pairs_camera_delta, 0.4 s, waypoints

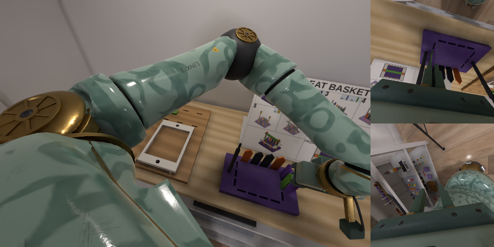R 241 770 419, 21 7 97, -37 93 1, 34. L 307 159 431, 10 40 91, -95 -24 21, 4. Base. Head 54 47. Camera 1370, 0 -69 -73

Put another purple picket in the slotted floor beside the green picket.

R: position x=-1 y=+0 z=+0 rotation rx=+0.2 ry=+0.1 rz=+0.3 | L: position x=+0 y=+11 z=+12 rotation rx=-0.1 ry=+0.1 rz=-0.1 grip=-4 | base forward=+0 left=+0 turn_left=+0.0
